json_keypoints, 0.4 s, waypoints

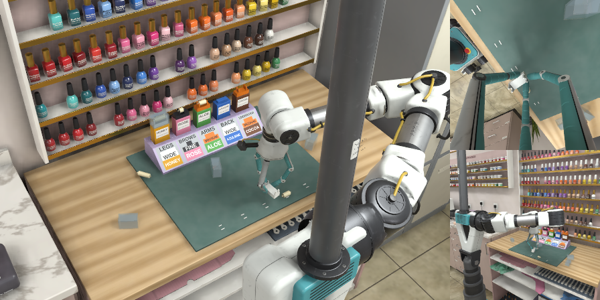R 435 -284 60, 3 -5 -100, 47 -88 5, 14, tips 0 -18 196, 8 6 195, -9 8 195. Base. Camera -329 477 1192, 58 -45 -68, -59 -81 4
{"arm": {"points": [432.0, -278.3, 179.9, 427.0, -268.8, 59.2, 443.1, -298.8, 60.9], "thumb": [0.0, -18.1, 196.3], "index": [8.3, 6.4, 194.9], "middle": [-8.9, 7.7, 195.3]}, "base": [0.0, 0.0, 0.000]}

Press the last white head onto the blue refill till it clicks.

{"arm": {"points": [549.8, -305.1, 240.0, 529.9, -290.9, 118.9, 576.8, -325.8, 121.2], "thumb": [0.0, 17.0, 181.3], "index": [-22.3, -16.9, 176.5], "middle": [23.6, -19.8, 174.4]}, "base": [0.0, -0.4, 0.000]}
